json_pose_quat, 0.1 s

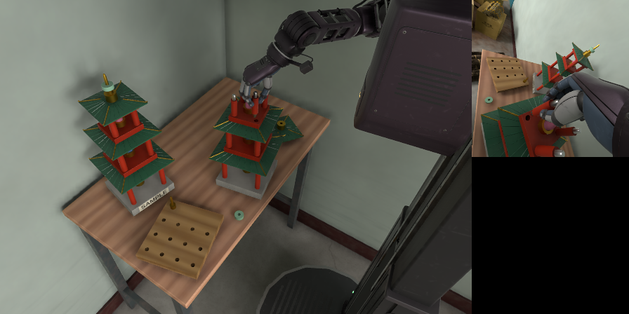R 371 -122 1131, 3 -2 -100, 78 63 1, 10, tips 13 29 104, 20 52 105, 4 51 105, -9 36 47, -18 35 43. Base. Camera 96 543 1703, 30 -60 -74, -90 -44 0
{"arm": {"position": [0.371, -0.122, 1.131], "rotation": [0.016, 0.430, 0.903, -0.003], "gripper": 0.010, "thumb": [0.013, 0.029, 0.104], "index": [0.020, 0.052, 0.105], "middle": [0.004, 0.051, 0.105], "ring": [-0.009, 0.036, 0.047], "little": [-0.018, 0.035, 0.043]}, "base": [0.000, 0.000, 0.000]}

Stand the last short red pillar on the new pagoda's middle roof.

{"arm": {"position": [0.370, -0.124, 1.123], "rotation": [0.017, 0.427, 0.904, -0.004], "gripper": 0.000, "thumb": [0.013, 0.040, 0.101], "index": [0.019, 0.047, 0.103], "middle": [0.004, 0.045, 0.102], "ring": [-0.009, 0.036, 0.046], "little": [-0.018, 0.034, 0.043]}}
